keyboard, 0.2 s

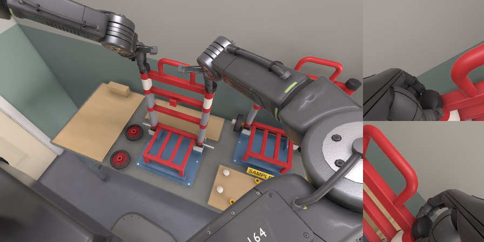R 83 437 432, 0 100 0, 20 0 98, 25, tips 3 20 103, 21 54 105, 7 62 105, -8 33 50, -17 33 46. L -133 435 517, 0 100 0, -2 0 -100, 25, tips 26 -21 104, 18 -61 106, 4 -56 104, -8 -34 51, -18 -33 45. Base. Camera 890, 0 83 56, 100 0 0

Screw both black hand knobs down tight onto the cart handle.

R> d1 x15 thumb 2 0 0 index 0 1 1 ring 0 0 -1 little 0 0 -1 L> d1 s1 x15 thumb -3 0 -1 index 1 0 -1 ring 0 0 -1 little 0 -1 -1
